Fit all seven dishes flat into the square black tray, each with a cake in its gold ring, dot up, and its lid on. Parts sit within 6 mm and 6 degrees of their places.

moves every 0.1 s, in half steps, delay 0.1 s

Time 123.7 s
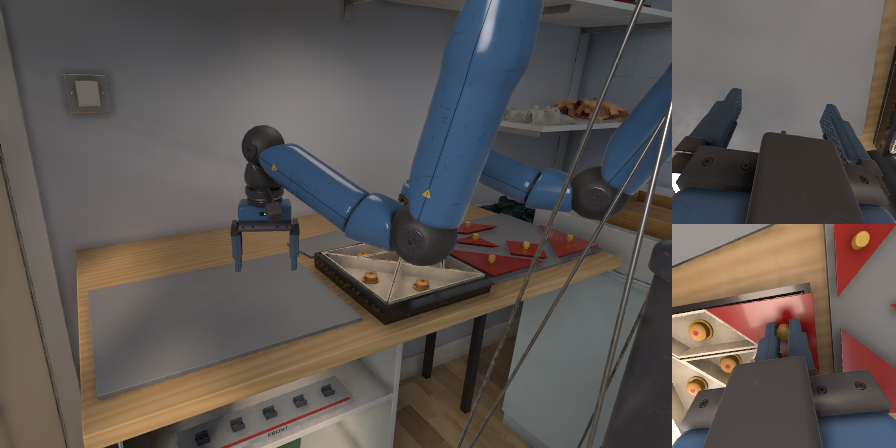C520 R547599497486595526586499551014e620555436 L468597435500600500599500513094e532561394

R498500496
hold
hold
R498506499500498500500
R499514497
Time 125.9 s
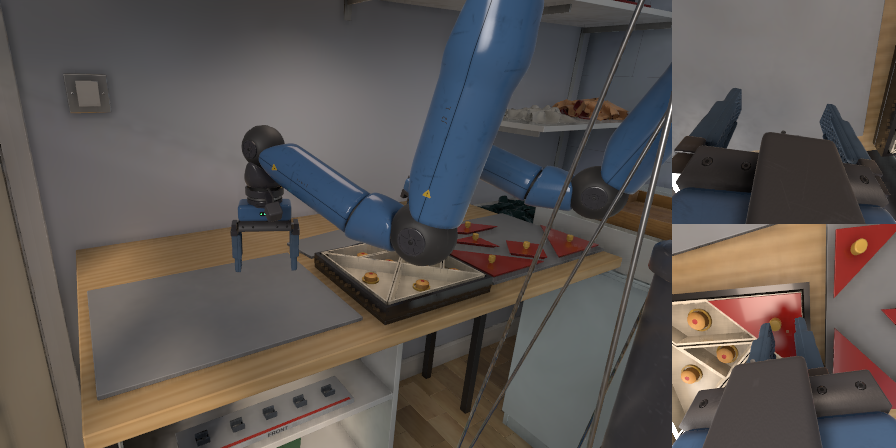C520 R550595498486596524579496561026e620555437 L468597435500600500599500513094e532561394

R600498545492440480500
R609502549490432479500
R614506550489426480500
R612512549488426482500
R603528545489434485500
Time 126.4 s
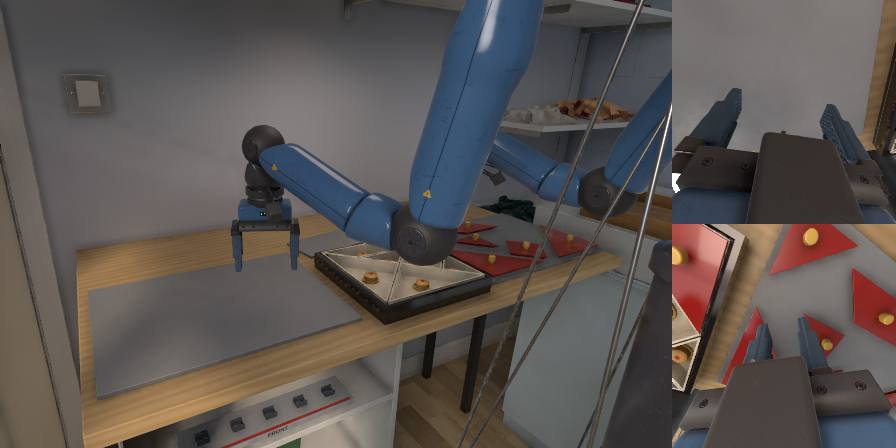C520 R575595509493599511535492593032e628555442 L468597435500600500599500513094e532561394

R587540539489442488500
R563538529491458492500
R539530517496474495500
R517518507499488497500
R504506501
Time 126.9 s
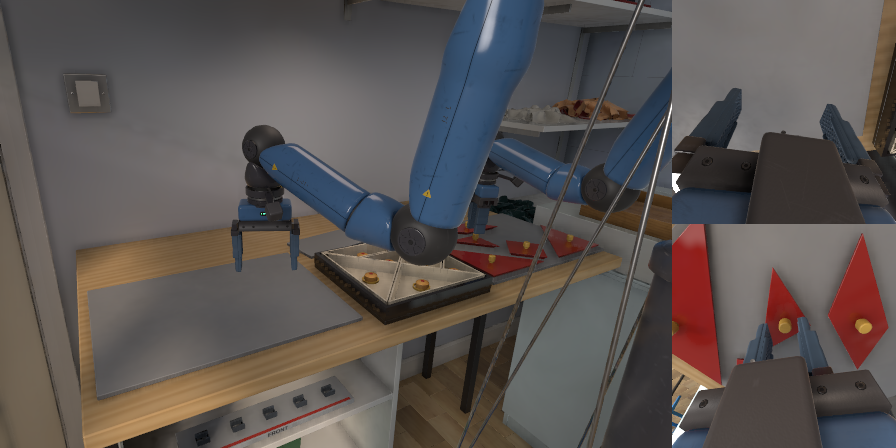C520 R597605519500600500487500599032e633555448 L468597436500600500599500513094e532561394

hold
hold
R502508501
R502518501
R503520499
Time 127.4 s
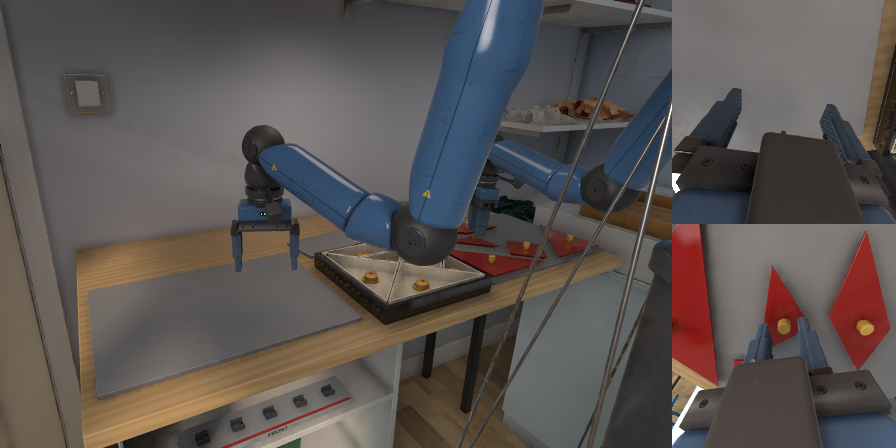C520 R597606519500600500487500599032e633555448 L468597435500600500599500513094e532561394

R500518500500500500474
R500512500
R500506500
hold
hold
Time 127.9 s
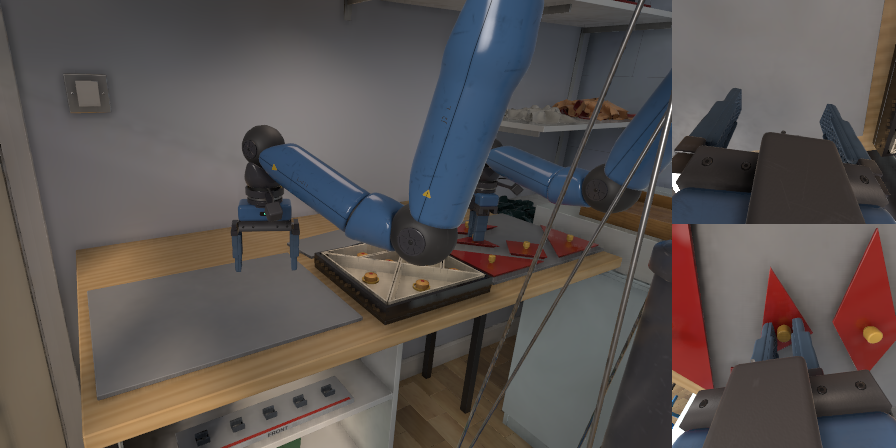C520 R597610519500600500487500599015e633555448 L468597435500600500599500513094e532561394

hold
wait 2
R498488499
R498474499
R500462500
R498454499
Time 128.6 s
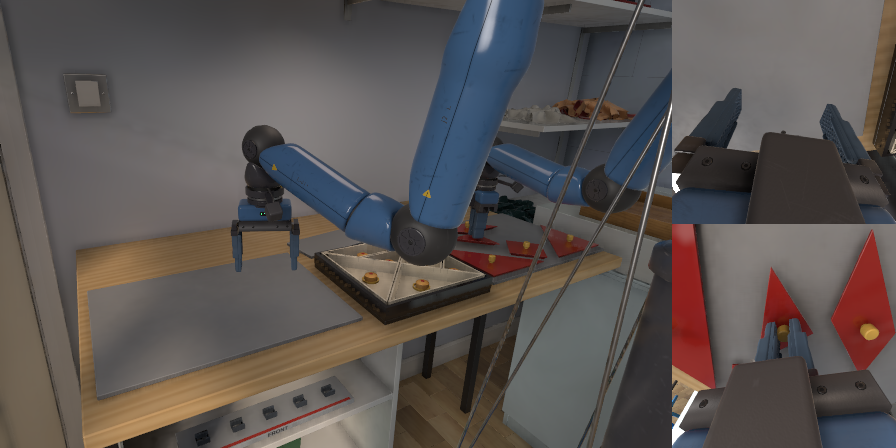C520 R597607519500600500487500599014e633555448 L468597435500600500599500513094e532561394

R492446494498510499500
R481444485498522499500
R463458472500540500500
R444476461500556500500
R435488453500566500500
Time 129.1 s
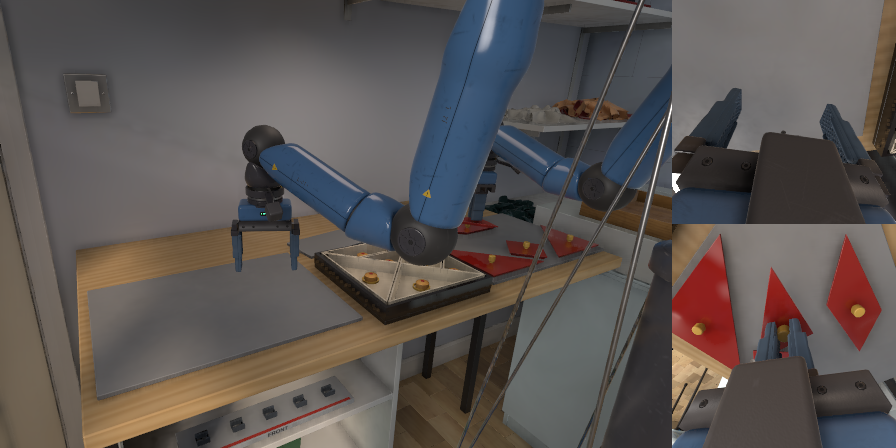C520 R592594515500600500504500600014e631554448 L468597435500600500599500513094e532561394

R432494450500572500500
R432500450499574502500
R431500452499574502500
R431500452500574500500
R431500449500574500500
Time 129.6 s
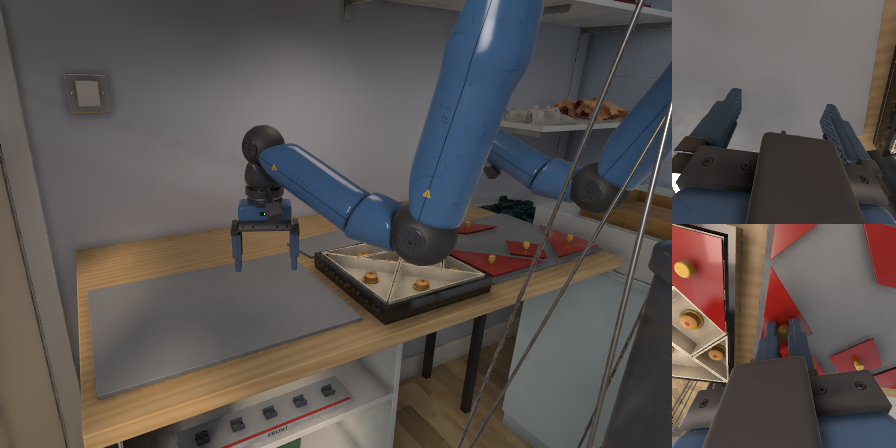C520 R574593502500600500566500575014e624554444 L468597435500600500599500513094e532561394

R431500449501574503500
R431498449501574503500
R431498449500574500500
R431500452500574500500
R431500452501574503500
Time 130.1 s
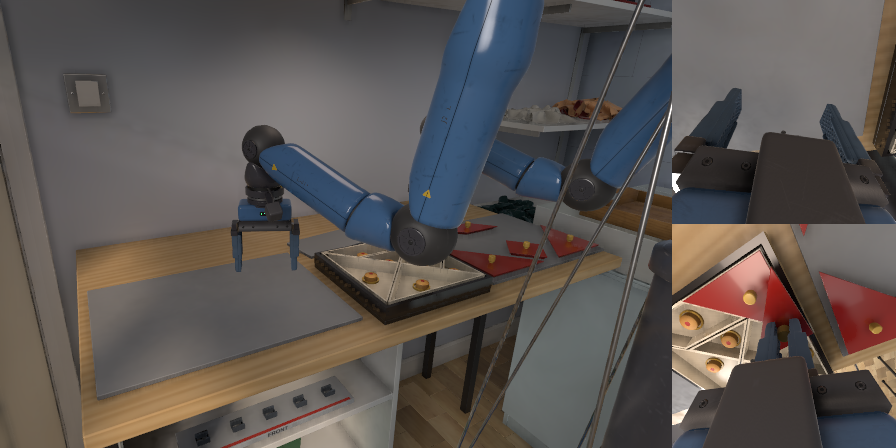C520 R554593488501600500599499515014e616552441 L468597435500600500599500513094e532561394

R432500450501574503500
R435504453500570500500
R442506457500564500500
R457508468499548502500
R474510482499530502500
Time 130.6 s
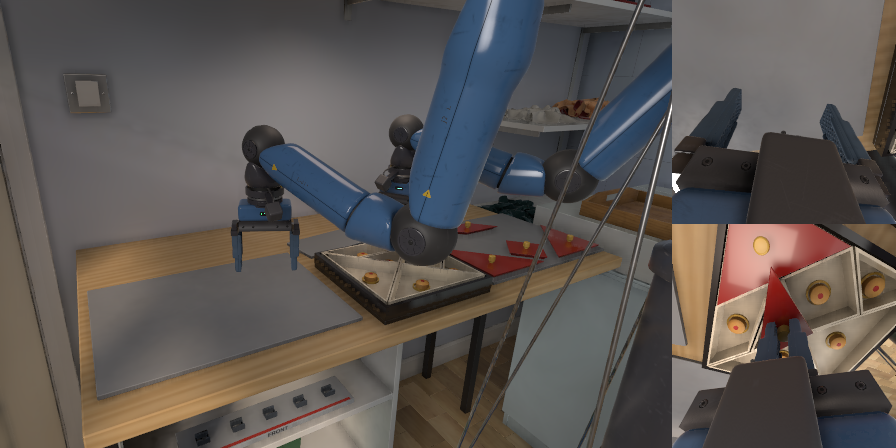C520 R538594477501600500589499455014e605547439 L468597435500600500599500513094e532561394

R489518492
R497526498502504501500
R501524498
R503516499
R500508500
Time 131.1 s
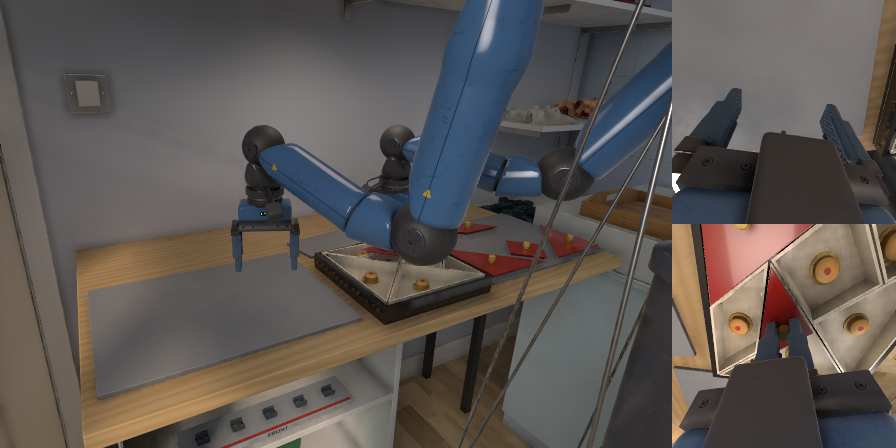C520 R532599473501600501579500438014e604547438 L468597435500600500599500513094e532561394

hold
R500498500
hold
hold
R500506500498498499500
R497512501497496501500
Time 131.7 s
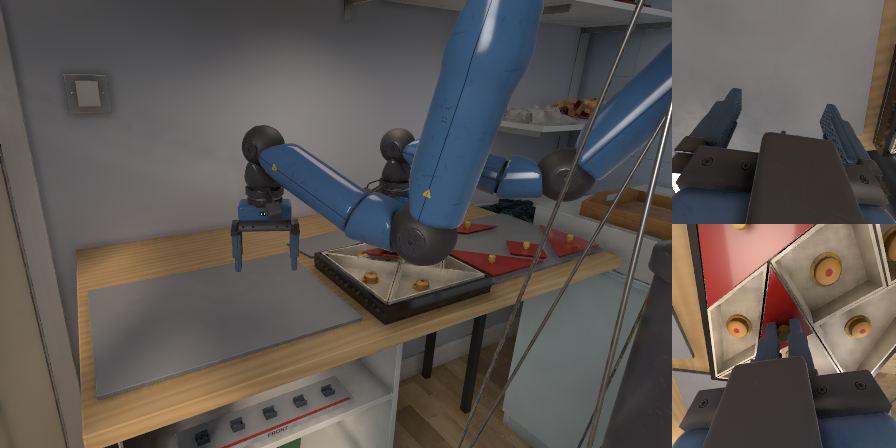C520 R532600473500600501579500439014e604547438 L468597435500600500599500513094e532561394

R497514501
R500512500
R502508501
R502504501500500500512
hold
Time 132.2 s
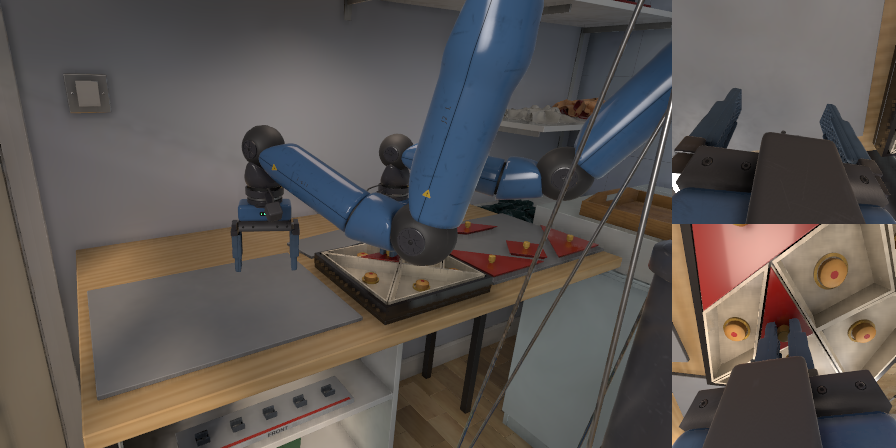C520 R532604473500600499580499440014e604546438 L468597435500600500599500513094e532561394

hold
R500502500
hold
hold
hold
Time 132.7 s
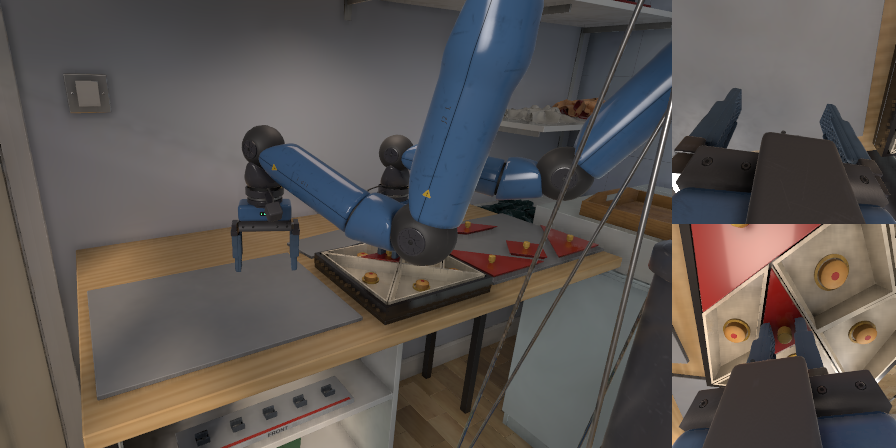C520 R532604473500600499580499440026e604546438 L468597435500600500599500513094e532561394

R501478498
R502460501
R509464511500494500500
R521478522500486500506
R541488543500472500500
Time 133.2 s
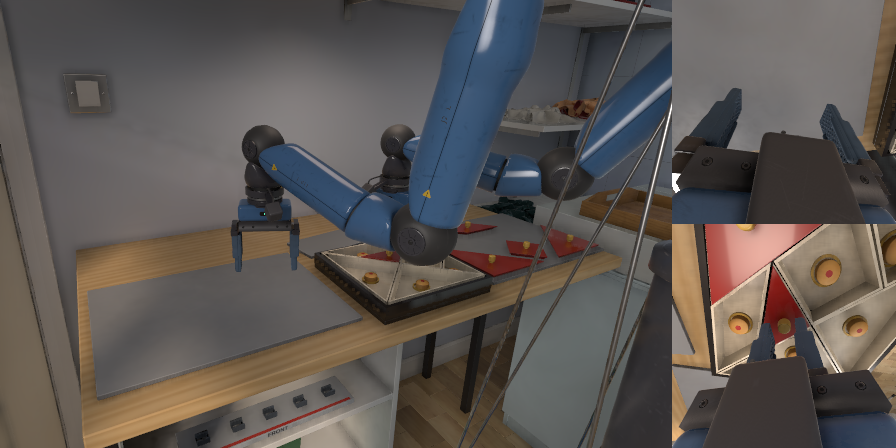C520 R533598474500600500581500441026e604547438 L468597435500600500599500513094e532561394

R559494563500460500500
R574498579500450500500
R583500587500444500500
R584500590501444498500
R584500590501442498500
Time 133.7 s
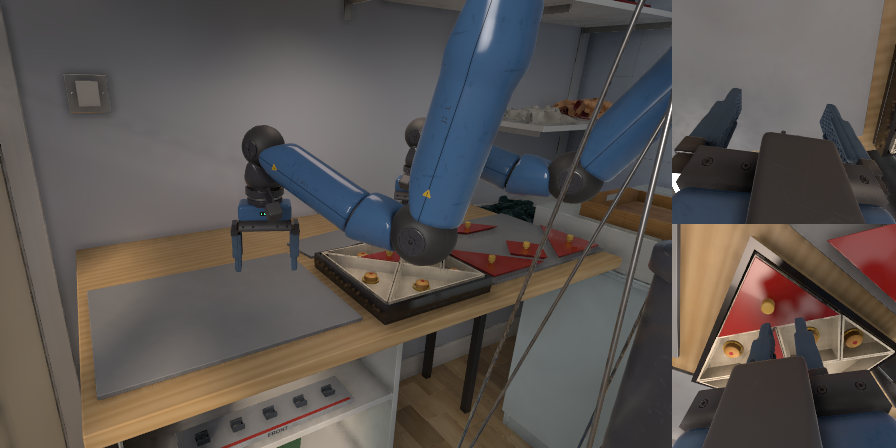C520 R550596492499600499597500477026e613549444 L468597435500600500599500513094e532561394

R584500590500442500500
R585500588500442500500
R585498591501442498500
R585500591501442498500
R584504590500442500500
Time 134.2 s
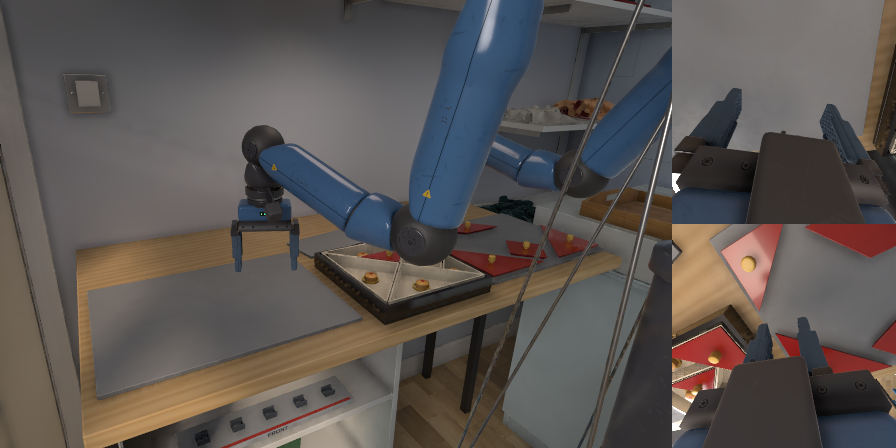C520 R571596514500600499597500526032e621549454 L468597435500600500599500513094e532561394

R582510589500444500500
R575522581503448499500
R566534570503454499500
R548534550501466498500
R528526529500480500500
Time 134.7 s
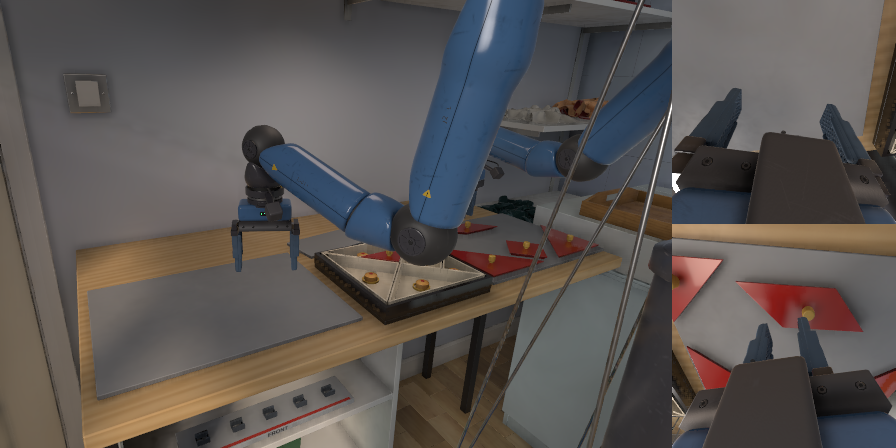C520 R595602540500600499568501573032e627543467 L468597435500600500599500513094e532561394

R511514512502490501500
hold
hold
hold
hold
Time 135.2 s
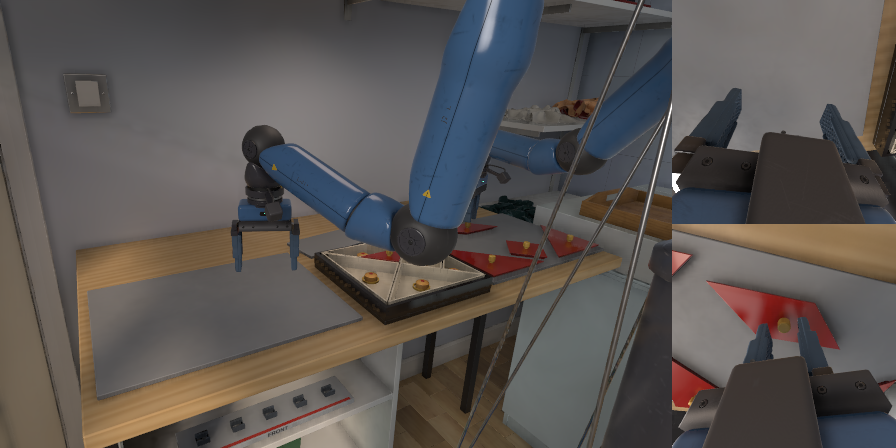C520 R599605544500600500560500580032e628541470 L468597435500600500599500513094e532561394

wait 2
R498500499
hold
R500500500
hold
R502504501
R503514499
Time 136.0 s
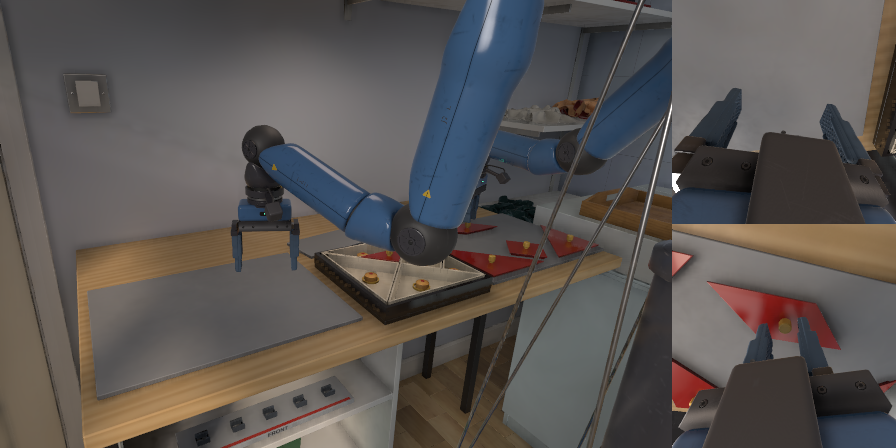C520 R598605544500600500560500580032e628541470 L468597435500600500599500513094e532561394

R503518499
R501518498
R500516500500502500474
R500510500
hold
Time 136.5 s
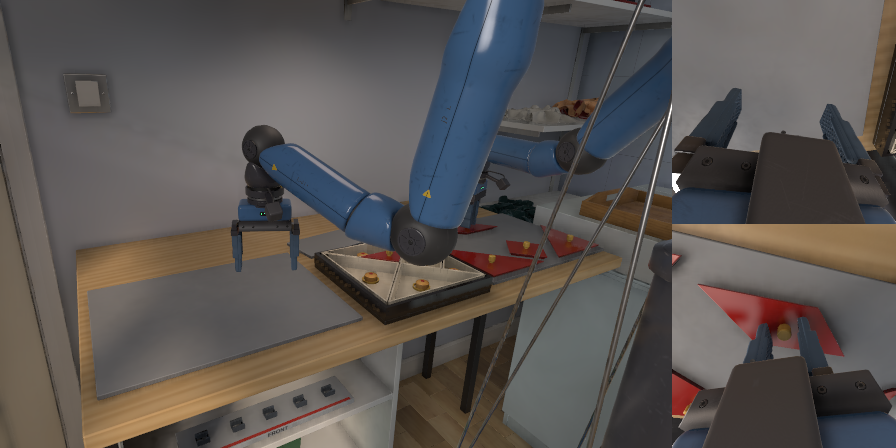C520 R599609544500600500561500580032e628541470 L468597435500600500599500513094e532561394

R500500500
hold
hold
hold
hold
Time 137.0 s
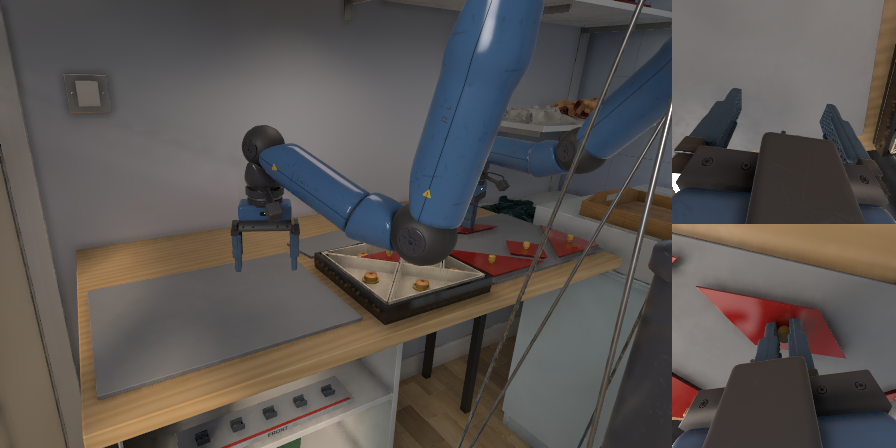C520 R599610544500600500561500579014e628541470 L468597435500600500599500513094e532561394

hold
R500488500
R500474500
R501464498
R498454496
R487444491
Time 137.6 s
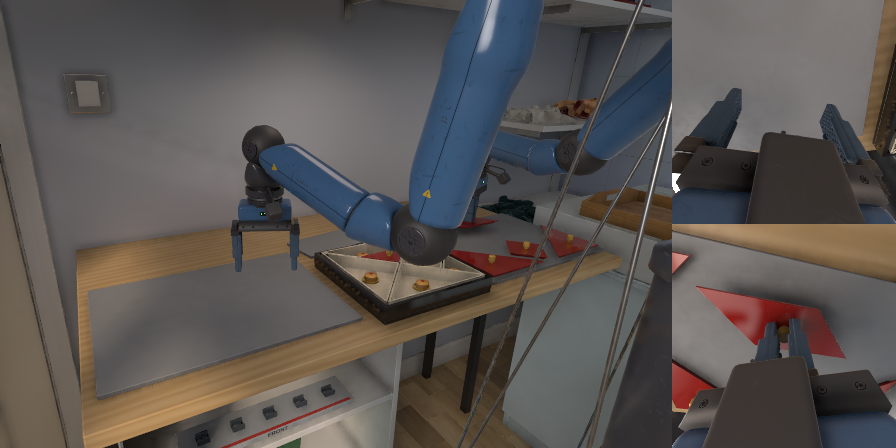C520 R599606544500600500561500579014e628541469 L468597435500600500599500513094e532561394

R472442481
R450452460
R427466444
R410482430
R402492424
